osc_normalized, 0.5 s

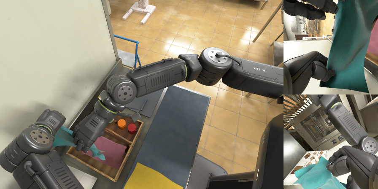R 592 241 412, 26 39 -88, -2 92 40, 0, tips 14 39 101, 17 50 105, 4 46 104, -11 43 102, -23 45 92. L 754 258 393, 65 24 -72, -14 97 19, 0, tips 14 -39 102, 18 -49 105, 3 -48 104, -10 -45 102, -23 -46 92. Base. Camera 391 239 857, 29 -44 -85, -86 -51 -3

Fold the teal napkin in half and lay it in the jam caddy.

[-0.002, 0.001, 0.002, 0.000, 0.000, 0.000, 1.00, 0.000, 0.000, 0.000, 0.000, 0.000, 0.000, 0.000, 0.000, 0.000, 0.000, 0.000, 0.000, 0.000, 0.000, 0.000, 0.000, 0.000, 0.000, 0.000, 0.000, 0.000, 1.00, 0.000, 0.000, 0.000, 0.000, 0.000, 0.000, 0.000, 0.000, 0.000, 0.000, 0.000, 0.000, 0.000, 0.000, 0.000, 0.000, 0.000, 0.000]
